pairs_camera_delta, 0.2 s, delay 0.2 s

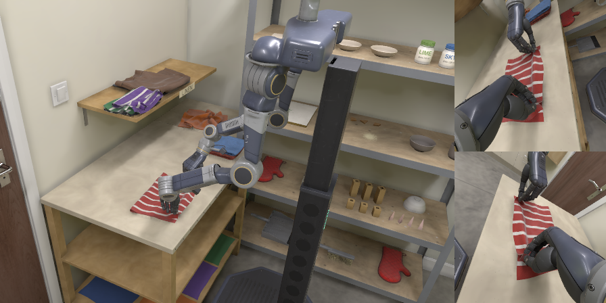R -150 138 1731, -7 88 47, -72 29 -63, 0, tips 15 40 123, 21 54 126, 4 54 124, -13 48 122, -27 50 109. L -212 239 1551, -4 85 53, 9 53 -84, 0, tips 15 -42 124, 21 -55 126, 4 -50 124, -13 -47 122, -28 -49 109. Base. Camera 1837, 7 -86 -50

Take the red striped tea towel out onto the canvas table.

R: position x=-6 y=+7 z=+6 rotation rx=+0.7 ry=-1.2 rz=+2.1 thumb thumb_x=+1 thumb_y=+9 thumb_z=-3 index index_x=-1 index_y=-7 index_z=-2 middle middle_x=+0 middle_y=-2 middle_z=-1 ring ring_x=+0 ring_y=+0 ring_z=+0 little little_x=+0 little_y=+1 little_z=+0 | L: position x=-5 y=+6 z=+5 rotation rx=+0.7 ry=-1.3 rz=+2.2 thumb thumb_x=+1 thumb_y=-8 thumb_z=-3 index index_x=-1 index_y=+9 index_z=-3 middle middle_x=+0 middle_y=+0 middle_z=+0 ring ring_x=+0 ring_y=+0 ring_z=+0 little little_x=+0 little_y=-1 little_z=+0 | base forward=+0 left=+0 turn_left=+0.0
